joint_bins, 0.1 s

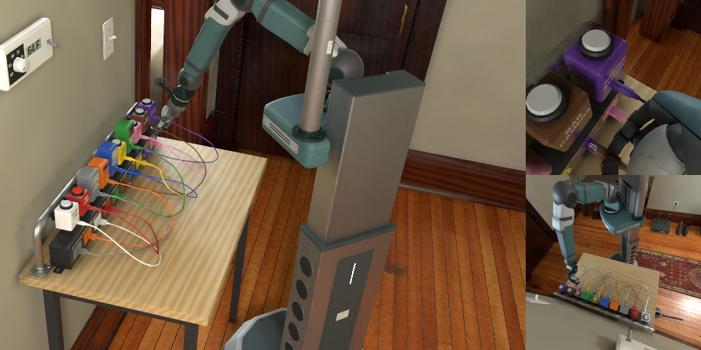R joints -33 60 96 2 79, 544 345 127, -17 60 -78, 72 -46 -51, 0, tips 18 35 106, 19 55 108, 7 46 62. Torso joints 857. Base. Camera -1180 1057 1216, 69 -46 -55, -49 -86 11

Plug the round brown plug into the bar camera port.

128 129 124 136 131 0 128 128 128 128 128 128 128 128 128 128 128 128 128
